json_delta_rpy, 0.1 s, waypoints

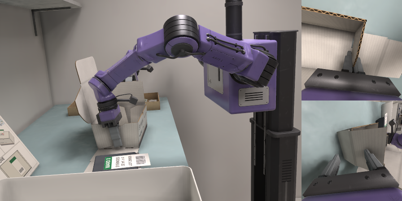R 461 -147 127, 14 71 -69, 13 67 73, 75. L 520 145 26, -16 3 -99, 21 98 0, 6. Base. Camera 483 1153 391, -8 -97 -22, -99 10 -7

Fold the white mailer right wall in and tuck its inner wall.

{"right": {"position": {"x": 9.5, "y": 42.3, "z": -1.9}, "rotation": {"roll": -0.4, "pitch": 0.1, "yaw": -0.1}}, "left": {"position": {"x": -0.6, "y": 0.8, "z": -4.9}, "rotation": {"roll": 0.2, "pitch": 1.5, "yaw": -0.2}, "grip": 0.00}}
